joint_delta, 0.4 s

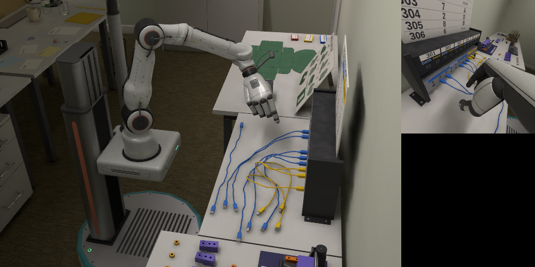R joints -33 7 110 -74 77 119, 616 146 143, 43 6 -90, 25 -97 5, 27, tips 21 33 176, 22 100 178, 9 62 106, -14 57 94, -30 55 85. Torso joints 356. Base. Camera 745 -1514 1144, -22 81 -55, 97 24 -3

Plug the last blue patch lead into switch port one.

R463395614510431411501t500500500i499500500m500500499r500500499l500500500 B500500500
